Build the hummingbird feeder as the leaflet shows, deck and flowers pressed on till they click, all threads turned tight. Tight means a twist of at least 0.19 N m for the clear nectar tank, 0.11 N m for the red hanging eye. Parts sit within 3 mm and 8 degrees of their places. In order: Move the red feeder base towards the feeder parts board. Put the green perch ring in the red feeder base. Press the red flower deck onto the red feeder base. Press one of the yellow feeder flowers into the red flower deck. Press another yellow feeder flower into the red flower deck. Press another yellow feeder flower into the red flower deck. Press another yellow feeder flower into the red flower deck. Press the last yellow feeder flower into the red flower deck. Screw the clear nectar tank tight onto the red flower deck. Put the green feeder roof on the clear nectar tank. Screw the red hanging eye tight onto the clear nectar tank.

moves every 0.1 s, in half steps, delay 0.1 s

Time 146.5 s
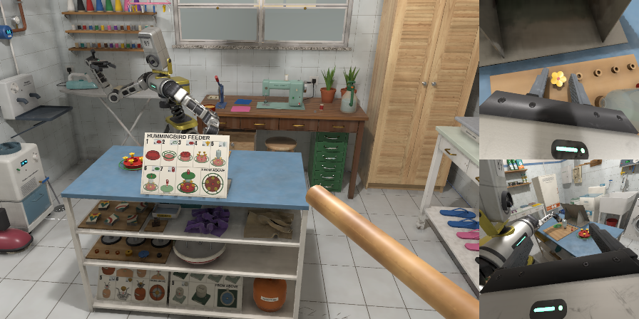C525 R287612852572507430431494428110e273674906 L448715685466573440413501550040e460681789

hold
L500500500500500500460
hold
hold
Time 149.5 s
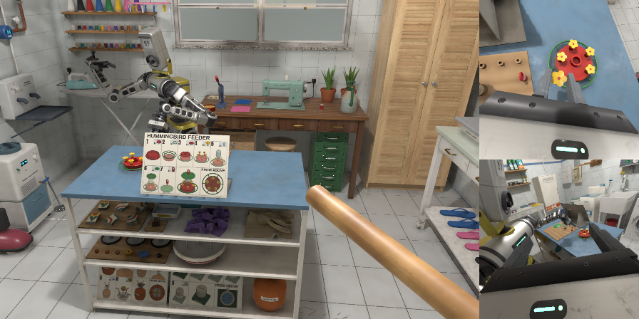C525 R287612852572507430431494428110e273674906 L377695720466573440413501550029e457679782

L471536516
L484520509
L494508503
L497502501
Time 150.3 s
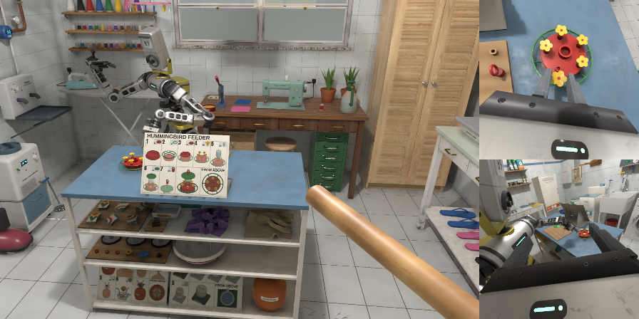C525 R287612852572507430431494428110e273674906 L369704724466573441414501550029e455678778

L493500487
L485502476
L482506470
L484510471
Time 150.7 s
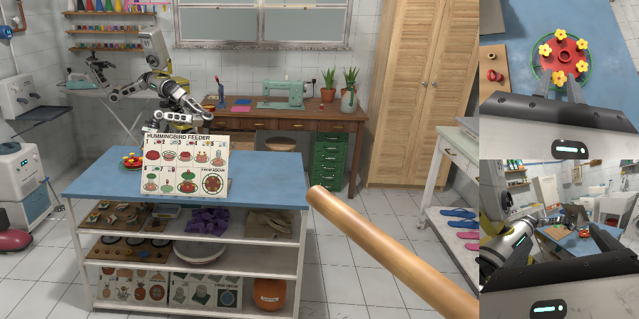C525 R287612852572507430431494428110e273673906 L367704720466573441413500550029e453677776

L489514478
L494518490
L497518496
L498518499
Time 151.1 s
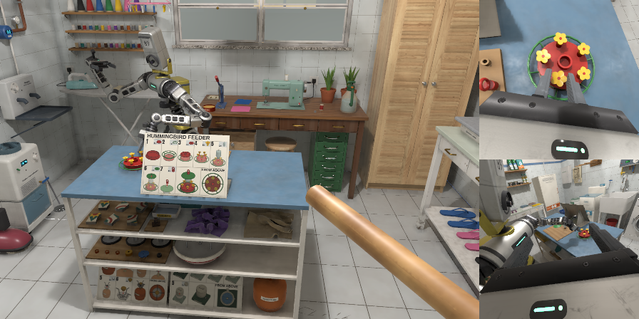C525 R287612852572507430431494428110e273673906 L365708716466573441414501550029e451676773

L500518500e504500502
L501518503e504500505
L503518504e503504506
L504522505
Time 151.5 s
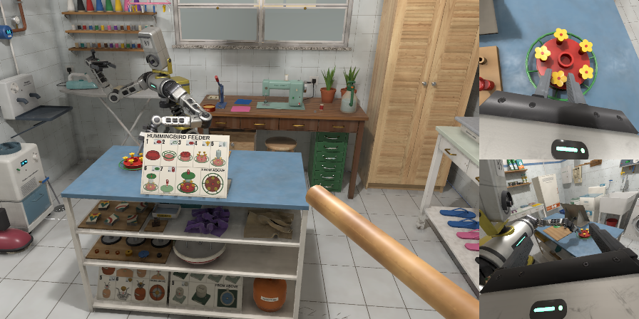C525 R287612852572507431431494428110e273673906 L365710716466572440414501550029e451677773

L504526505
L504528505
hold
hold
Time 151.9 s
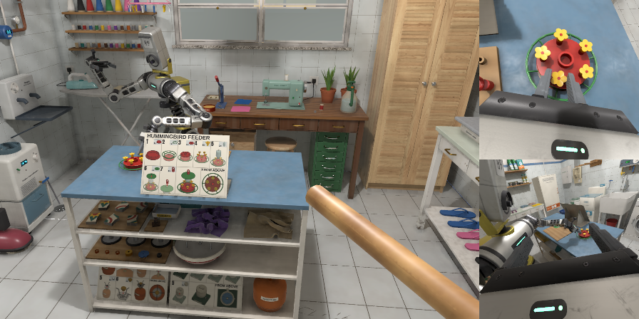C525 R287612852572507430431494428110e273674906 L365711717465570438414501550029e452678774

L502516501
L500506500
L500502500
L500500500503500499511
hold
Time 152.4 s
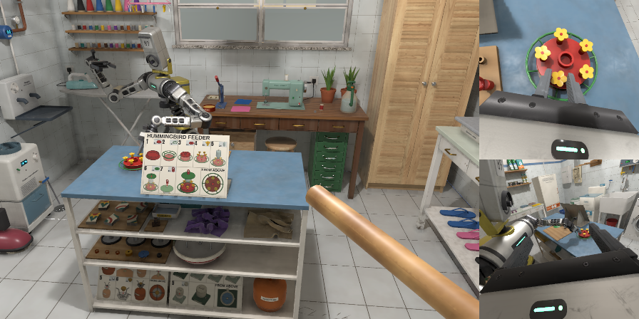C525 R287612852572507430431494428110e273674906 L365710716466572440414501550029e451677773

hold
hold
L501496498
L503478499503498499500
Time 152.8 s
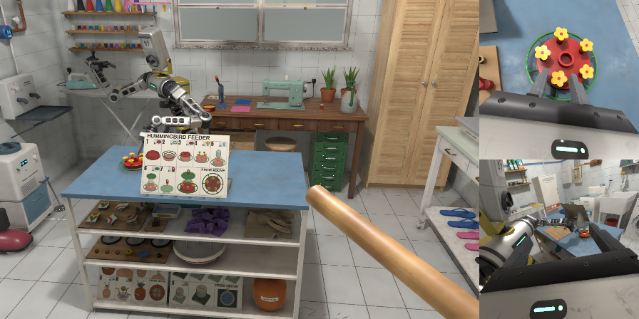C525 R287612852572507431431494428110e273673906 L365710716466573441414500550040e451677773

L510460498505494498511
L530450495513488498500
L554448492522480496515
L568452491527478496500
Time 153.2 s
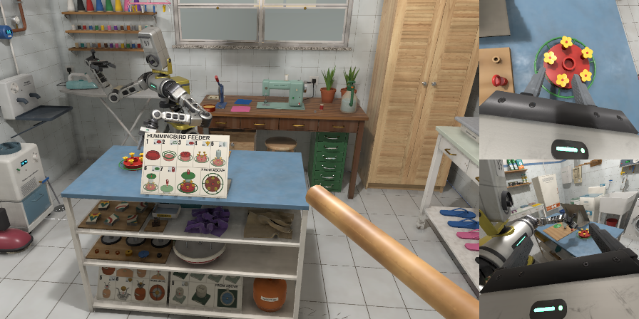C525 R287612852572507430431494428110e273673906 L369701716471577444410498544065e451675772

L572458488527476496513
L575462488525476495500
L576464489526476494500
L579468488526476494500
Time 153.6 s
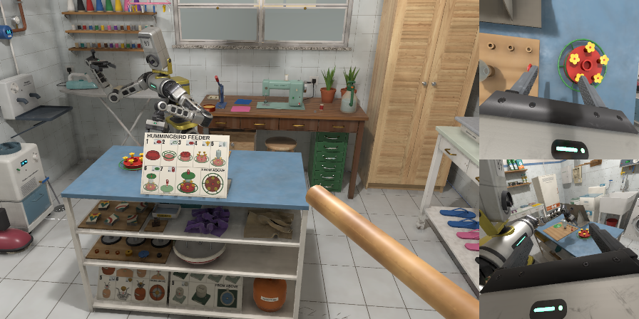C525 R287612852572507431431494428110e273674906 L385692714482588456404493527079e452674772

L582470487526476494500e503478490
L584474488528476494500e513464493
L584476488527476496500e518456496
L583482485525476495500e512464495
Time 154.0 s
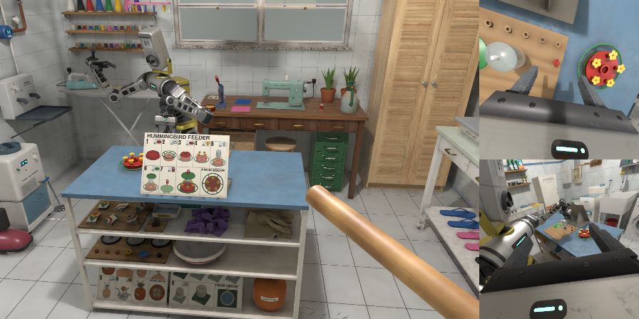C525 R287612852572507430431494428110e273673906 L404686711491596473401493508079e453670770

L583488485526476494500e504476493
L583494485526476494500e502476492
L577502487523476494500e504472493
L560508489516482495500e505476496
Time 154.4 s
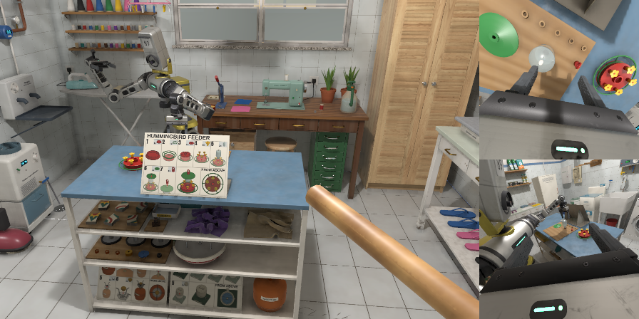C525 R287612852572507430431494428110e273674906 L422683708497600492401496488079e454663769

L540510492512488495500e502484496
L521508495506494497500
L508504498503498499500
hold
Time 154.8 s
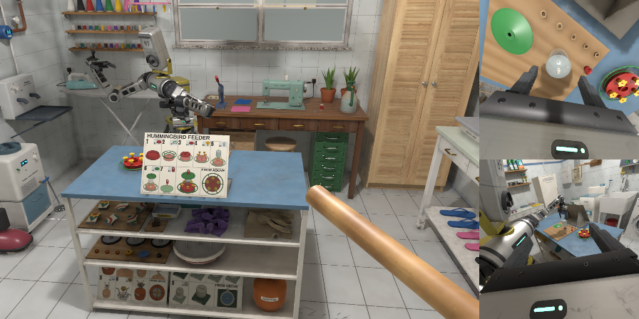C525 R287612852572507430431494428110e273674906 L429685707500600500402500481079e455659768

hold
hold
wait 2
L501518498
L501538498
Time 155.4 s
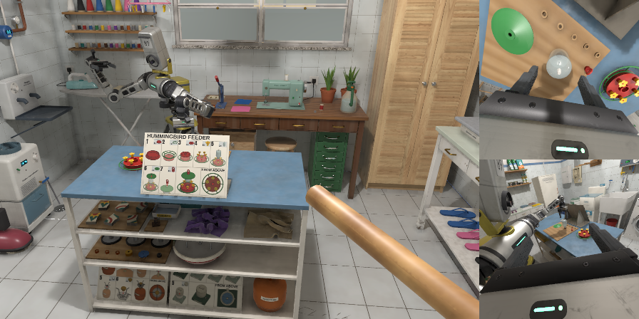C525 R287612852572507430431494428110e273674906 L429685707500600500402500481079e455659768

L503554499
L500560500
L500554500
L500544500
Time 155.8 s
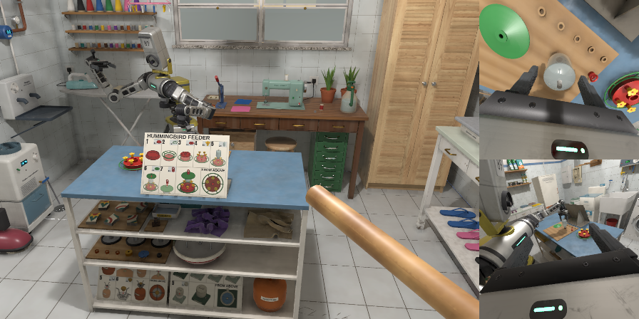C525 R287612852572507430431494428110e273674906 L430697707500600500402500481079e456662770

L500532500
L500520500
hold
L500502500
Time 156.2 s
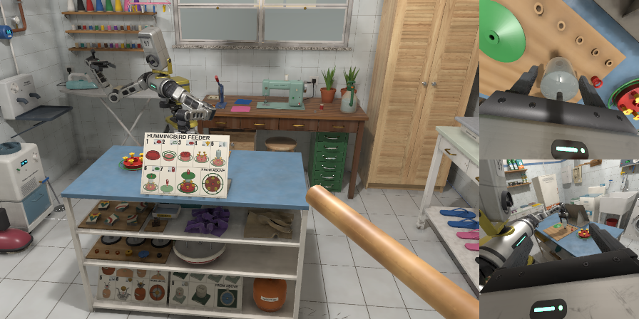C525 R287612852572507430431494428110e273674906 L430703707500600500402500481079e457664772

L500500500500500500460
L500500500501500498460
L500500500500500500460
L500500500500500500490
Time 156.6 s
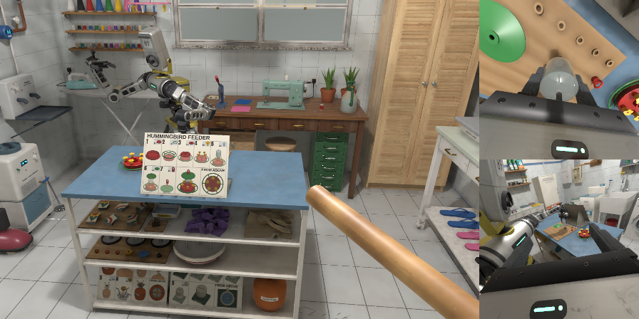C525 R287612852572507430431494428110e273674906 L430703707500600500402500481056e457664772

L500500500500500500490
L500500500500500500490
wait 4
L500482500
L498464499500498500500
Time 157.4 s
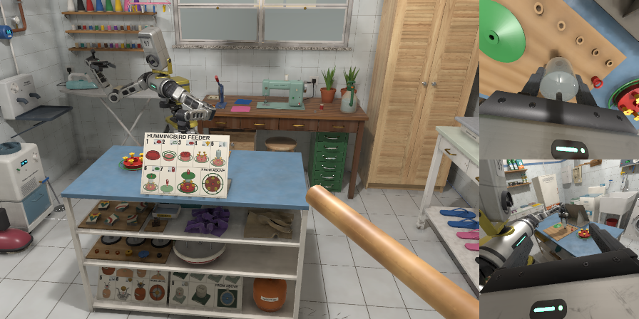C525 R287612852572507430431494428110e273674906 L430703707500600500402500481056e457664772

L485456499500492500500
L468456501500484500500
L440462502501474498500
L417468503501466498500
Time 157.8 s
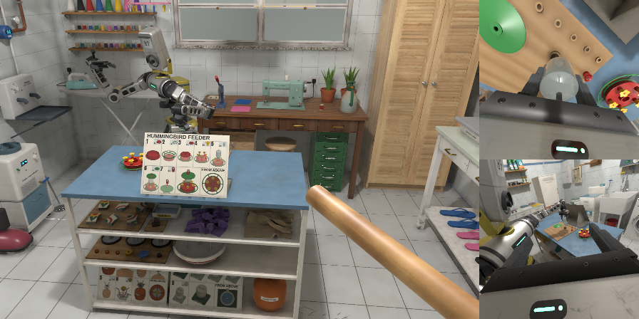C525 R287612852572507431431494428110e273674906 L425694707500600500404500472056e455662769

L407474505500462500500
L404480506499462502500
L402484505499462502500
L403486503500460500500
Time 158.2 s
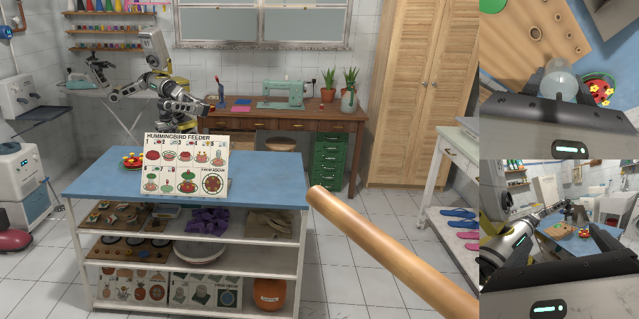C525 R287612852572507430431494428110e273674906 L404689708501600500416500446056e449656761

L403488503502460501500
L401492504501462503500
L402494505499462502500
L403496503499462502500
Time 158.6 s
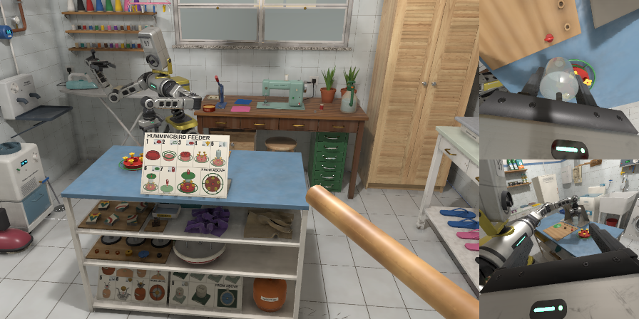C525 R287612852572507430431494428110e273674906 L382686708501600500435501424056e439644753

L403502503499462502500
L408506503499464502500
L428514503499470502500e439460488
L452518501502478501500e454466496
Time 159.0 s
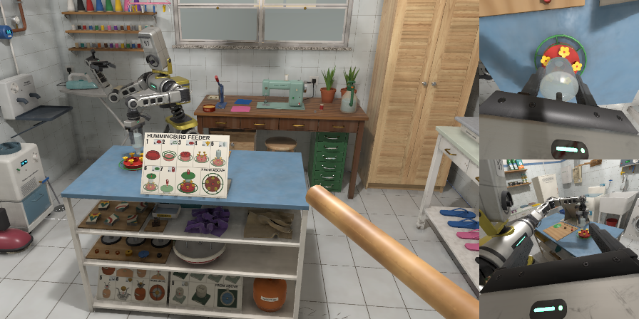C525 R287612852572507430431494428110e273674906 L362687709501600500459500409056e424632748

L478516499
L494512499499498502500
hold
hold
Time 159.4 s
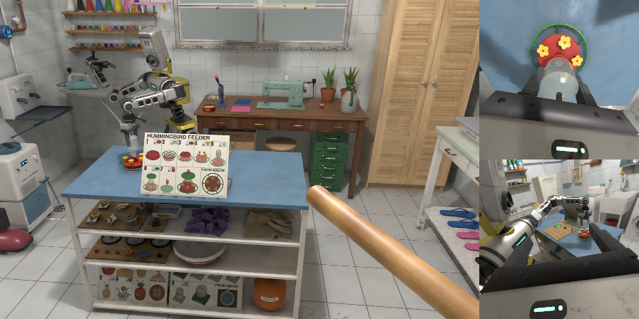C525 R287612852572507430431494428110e273674906 L357690709500600500465500406056e418627747

L500500500
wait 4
L502514501
L502526501
L500526500e496496500
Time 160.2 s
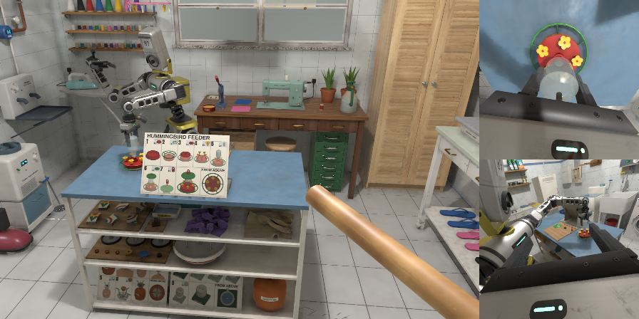C525 R287612852572507430431494428110e273674906 L358691709500600500465500406056e418628747

L500518500e494494499
L500514500e494496499
L500516500e498502499
L500510500
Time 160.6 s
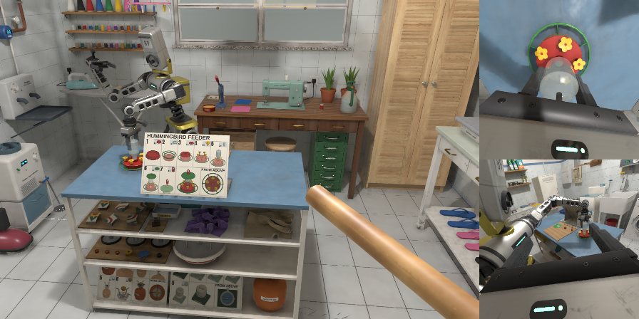C525 R287612852572507430431494428110e273674906 L358696709500600500465500406056e417627747

hold
hold
hold
L500508500500544500500
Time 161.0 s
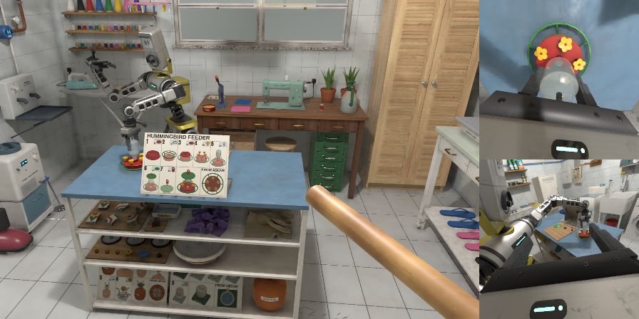C525 R287612852572507430431494428110e274674906 L358697709500600500465500406056e417627747

L500508500500592500500
L500510500500608500500
L500510500500610500500
L500510500500610500500
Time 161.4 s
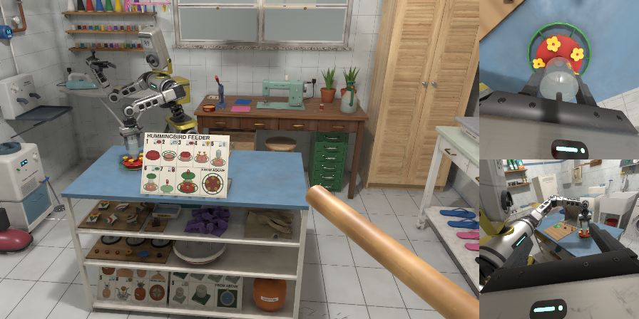C525 R287612852572507431431494428110e274673906 L357697709500600500416500446056e417627747

L500510500500610500500
L500510500500610500500
L500510500500610500500
L500510500500610500500
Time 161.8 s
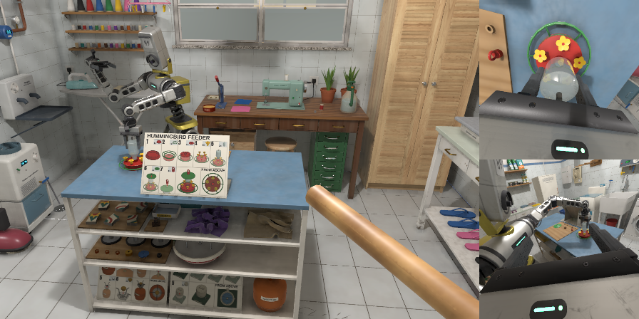C525 R287612852572507430431494428110e274673906 L357697709500600500403500525056e417628747

L502510501500610500500
L502510501500610500500
L500510500500610500500
L500510500500610500500
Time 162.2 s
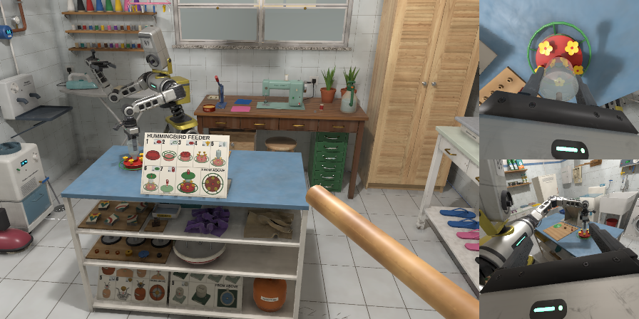C525 R287612852572507430431494428110e274673906 L357697709500600500453500588056e417628747

L500510500499610502500
L503510499499610502500e502496501
L501510498500610500500e499496502
L500510500500610500500e504508500
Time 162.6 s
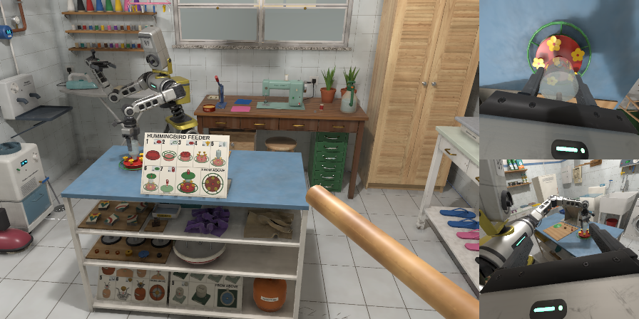C525 R287612852572507430431494428110e274674906 L357697709500600500533500594056e417627747

L500510500499610502500
L501510498501610503500
L501510498500610500500e499494502
L500510500500610500500
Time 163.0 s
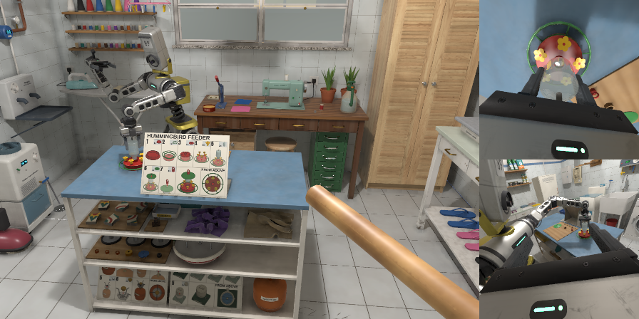C525 R287612852572507430431494428110e273673906 L357697709500600500592500539056e417628747

L500510500502610501500
L502510501502610501500
L502510501502606501500
L502508501500588500500
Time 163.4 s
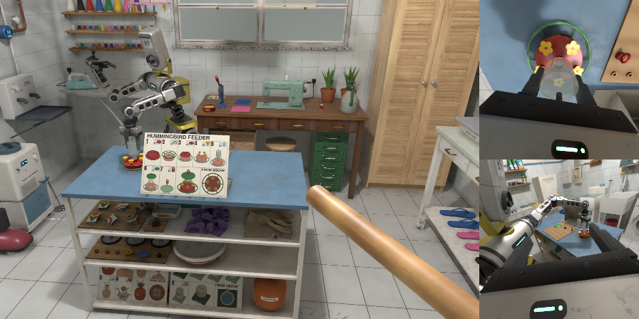C525 R287612852572507430431494428110e273674906 L357697709500600500591500459056e416627747

L500508500502564501500
L501504498502534501500
L502502501500512500514
L502500501
